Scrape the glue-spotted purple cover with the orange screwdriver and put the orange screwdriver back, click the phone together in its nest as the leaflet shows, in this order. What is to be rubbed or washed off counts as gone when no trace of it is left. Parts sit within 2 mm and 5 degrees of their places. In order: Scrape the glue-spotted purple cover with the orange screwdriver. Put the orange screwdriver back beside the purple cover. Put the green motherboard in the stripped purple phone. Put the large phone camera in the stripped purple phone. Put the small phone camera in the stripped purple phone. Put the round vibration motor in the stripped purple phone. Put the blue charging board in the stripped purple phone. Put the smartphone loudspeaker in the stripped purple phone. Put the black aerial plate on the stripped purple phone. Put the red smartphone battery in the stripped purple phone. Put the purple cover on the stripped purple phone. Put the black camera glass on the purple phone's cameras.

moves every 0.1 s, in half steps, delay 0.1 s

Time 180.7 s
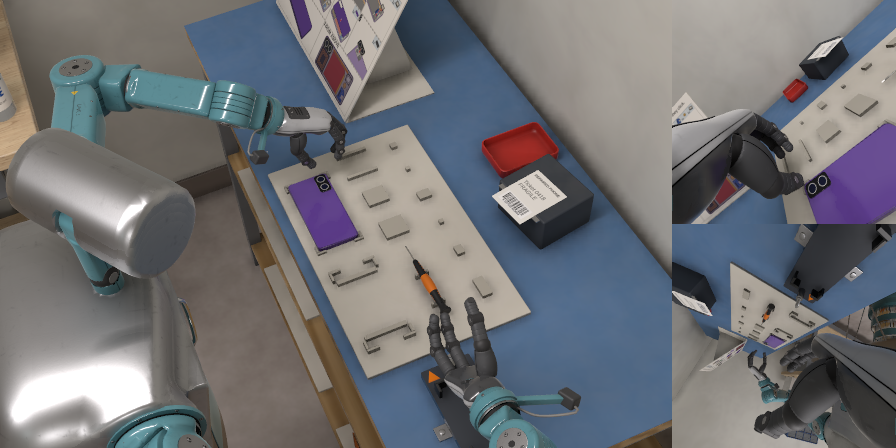C551 R518768432481458589459585532076t515501624i524592625m507592625e486789335 L471797542521597508409523464044t515482624i523424626m506423625e368757552

L531410520524518461500
L530418518522518465500
L525438515517514471500
L517458510511510480500
L509478506505504489500
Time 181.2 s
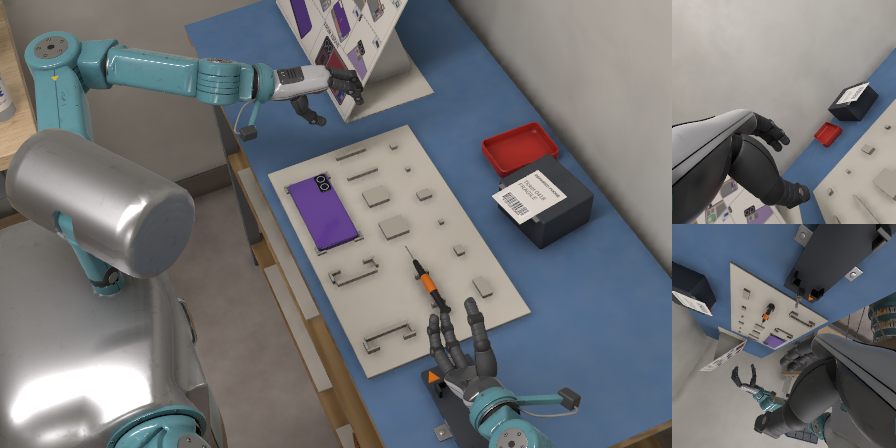C551 R518768432481458589459585532076t515501624i524592625m507592625e486789335 L480775547551584520417554485062t515492624i524415626m506415625e364747552

hold
hold
hold
hold
hold
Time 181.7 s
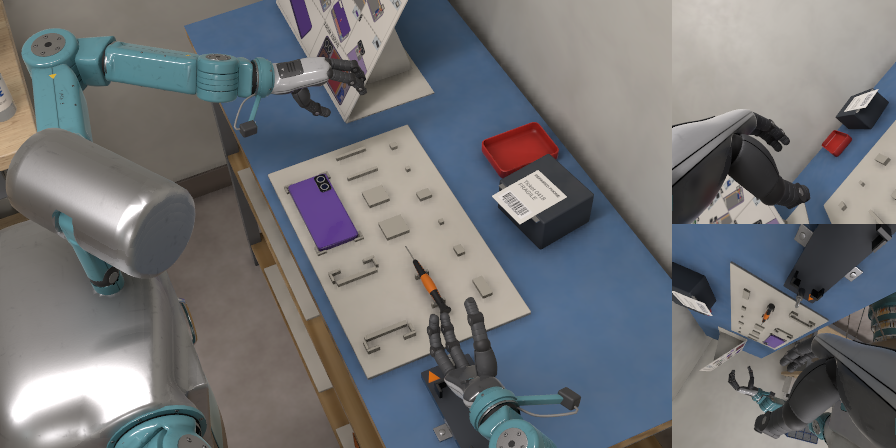C551 R518768432481458589459585532076t515501624i524592625m507592625e486789335 L481773548553582521419557486062t515492624i524415626m506415625e364747552

hold
hold
hold
hold
hold
